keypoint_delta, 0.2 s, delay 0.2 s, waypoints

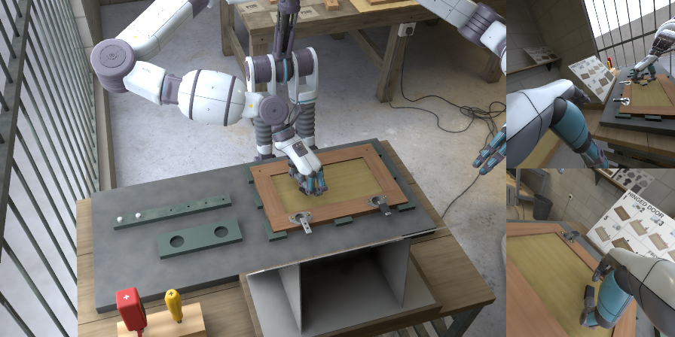R 151 1017 894, 6 100 -8, 58 -10 -81, 23, tips 24 28 133, 25 89 135, 8 54 92. L 626 887 891, -42 91 -7, 59 33 74, 119, tips 21 14 152, 30 -130 154, 6 -130 154. Base. Camera 1078, 0 72 69, 100 0 0

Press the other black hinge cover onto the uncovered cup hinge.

R500496497504500491502502512t500506500i501495500m500500499 L499501500i500500500m500500500 B500500500
